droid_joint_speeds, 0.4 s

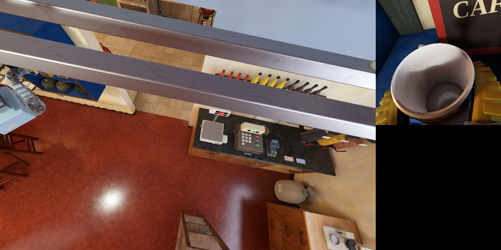R joints 18 22 -13 10 -55 -22 48, 956 -182 1327, 64 -60 -47, -68 -73 0, 76. Torso joints 513. Base. Camera -1203 -520 2621, 22 -34 -91, -72 -69 9

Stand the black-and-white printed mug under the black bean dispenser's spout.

[0.02, -0.04, -0.06, 0.08, -0.04, -0.05, -0.19, 0.42, 0.000, 0.000, 0.000, 0.000]
